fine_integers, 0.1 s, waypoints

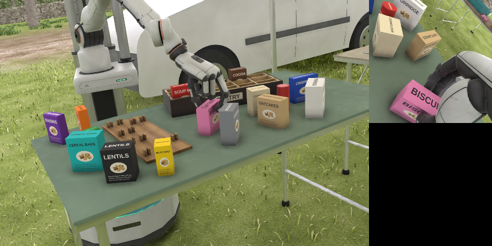R 749 366 91, 0 0 -100, 63 78 0, 50, tips 22 32 176, 34 104 178, 9 104 178, -14 57 93, -30 56 83. Base. Camera 1948 50 491, -92 17 -34, 23 97 -12
74922,36581,9073,-10519,-29581,49,5012,2153,3232,17621,3354,10366,17805,924,10382,17753,-1393,5716,9253,-3020,5587,8332,0,0,0

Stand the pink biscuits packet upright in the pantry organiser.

74898,36600,8561,-10534,-29587,21,4588,2143,3276,17612,3354,10142,17754,917,10219,17703,-1395,5714,9231,-3024,5532,8428,-1,0,0
